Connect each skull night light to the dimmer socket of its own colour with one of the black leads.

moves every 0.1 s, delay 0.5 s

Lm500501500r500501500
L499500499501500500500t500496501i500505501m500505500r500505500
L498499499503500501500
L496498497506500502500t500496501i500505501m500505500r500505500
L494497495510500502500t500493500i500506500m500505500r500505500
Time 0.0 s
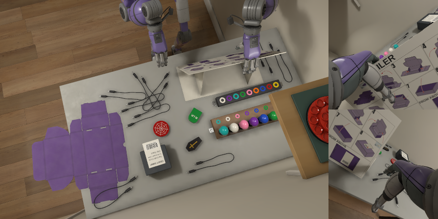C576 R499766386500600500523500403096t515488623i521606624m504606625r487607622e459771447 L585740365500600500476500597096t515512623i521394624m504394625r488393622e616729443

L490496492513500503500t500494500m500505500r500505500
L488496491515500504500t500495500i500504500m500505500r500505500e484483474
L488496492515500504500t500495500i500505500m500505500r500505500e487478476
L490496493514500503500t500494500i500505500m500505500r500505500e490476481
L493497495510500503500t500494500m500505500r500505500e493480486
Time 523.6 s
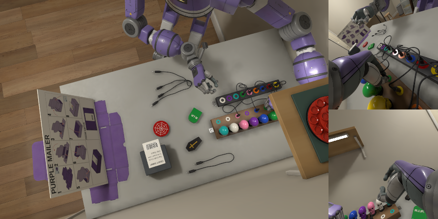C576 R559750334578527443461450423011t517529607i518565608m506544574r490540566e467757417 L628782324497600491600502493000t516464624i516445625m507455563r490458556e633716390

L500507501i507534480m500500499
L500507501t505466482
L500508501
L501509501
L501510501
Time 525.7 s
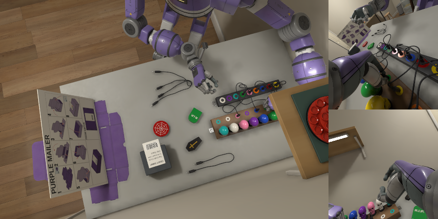C576 R559750334578527443461450423011t517529607i518565608m506544574r490540566e467757417 L628782324497600491600502493008t515469624i515438626m507455564r490458558e633717390

L499474479
L499482485
L500488492
L500495497
hold
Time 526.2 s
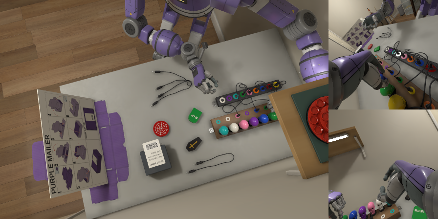C576 R559750334578527443461450423011t517529607i518565608m506544574r490540566e467757417 L628765318497600491600502493013t515473624i515433625m506457573r490460565e635708386

hold
hold
Lt505498501i500496501m499500502
Lt527486498i499476500m499500514r500501507
Lt546467486i502449491m497472545r498492534
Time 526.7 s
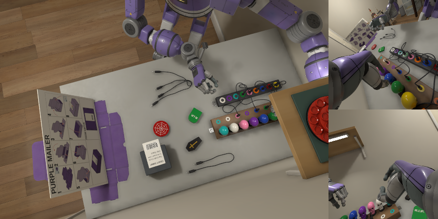C576 R559750334578527443461450423011t517529607i518565608m506544574r490540566e467757417 L628759313497600491600502493012t515473624i515434625m507457574r490460566e634704381

Lt546450469i505438478m497419544r495451553
Lt522443457i510451476m497398516r492407532
Lt495452461i509476484m501422487r493408501
Lt492473477i506491492m502466482r498444481
Lt496491490i503504503m502493494
Lt503507507i499539517m500525514r501506504
Lt497517517i496584503m500580512r503554518
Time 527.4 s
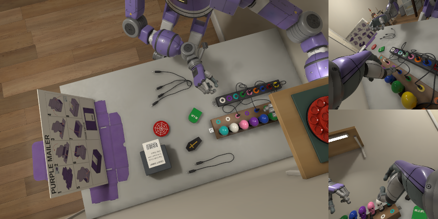C576 R559750334578527443461450423011t517529607i518565608m506544574r490540566e467757417 L628759313497600491600502493028t567435605i518377613m503407627r486436614e634704381

Lt485527524i495588462m501603472r507596493
Lt473528519i496554446m501576445r507588453
Lt478517510i498515462m501530449r506548443
Lt488511504
Lt497504501i500500495m500500493
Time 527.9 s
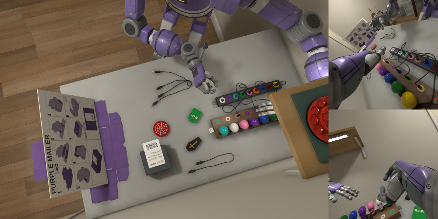C576 R559750334578527443461450423011t517529607i518565608m506544574r490540566e467757417 L628759313497600491600502493011t563402579i525385616m504368618r483366607e634704381

Lt499503501m500499495r500499494
L498501502501499500500m500499496r500499495
L496504505501497500500t499501500
L491508511503495500500
L485511519505493499500
